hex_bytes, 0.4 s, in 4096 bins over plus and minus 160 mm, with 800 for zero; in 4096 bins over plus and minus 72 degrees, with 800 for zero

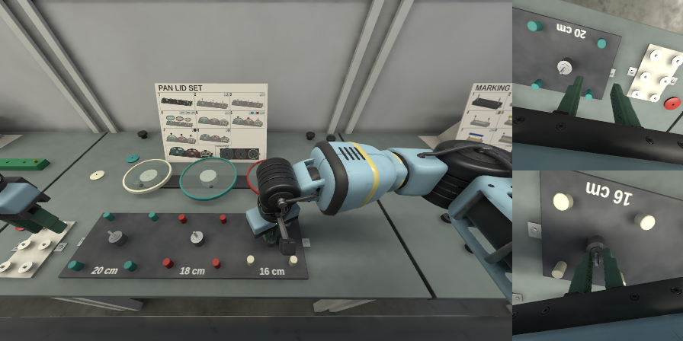R 38 442 194, 0 100 0, -90 0 -43, 16. L -450 347 168, 0 100 0, -100 0 0, 40. Base. Head 0 46. Camera 495, 0 72 70, 100 0 0

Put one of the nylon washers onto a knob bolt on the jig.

7F8803634800800800D9D905AE49BC800800800A97800800800800800
